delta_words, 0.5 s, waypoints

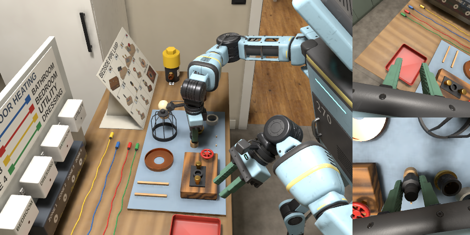R 32 860 928, 0 100 1, -11 -1 99, 32. L 88 688 543, -68 71 -18, -25 0 97, 35. Base. Camera 927, -3 64 77, 100 4 0

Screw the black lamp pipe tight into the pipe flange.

R right 1 up 62 near 39 ccw 10 close 12 L right 0 B500500500
